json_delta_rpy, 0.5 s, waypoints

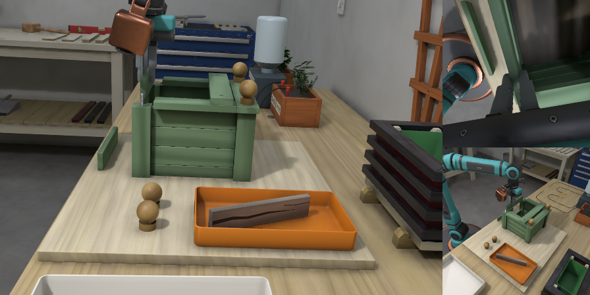R 499 171 210, 0 0 -100, 100 -6 0, 11. Camera 542 -795 396, 12 94 -33, 99 -10 6

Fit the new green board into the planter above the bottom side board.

{"arm": {"position": {"x": 0.1, "y": -0.1, "z": -15.0}, "rotation": {"roll": -0.1, "pitch": 0.0, "yaw": 0.0}, "grip": 0.00}}
